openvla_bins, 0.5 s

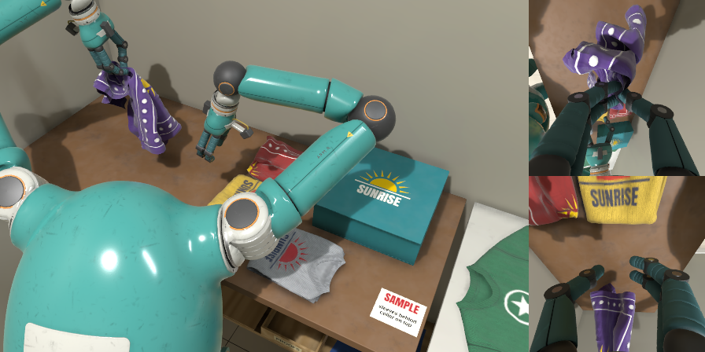R -124 -69 1175, -23 57 79, -48 64 -60, 35, tips 0 -27 145, 12 26 147, -12 26 146. L -351 -263 1168, 26 59 76, 38 -79 48, 0, tips 0 10 146, 12 -3 147, -12 -3 147. Base. Camera 897, 0 -74 -68

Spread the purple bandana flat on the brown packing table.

128 128 128 128 128 128 71 128 128 128 128 128 128 128 128 128 128 128 128 128 128 128 0 128 128 128 128 128 128 128 128 128 128 128 128
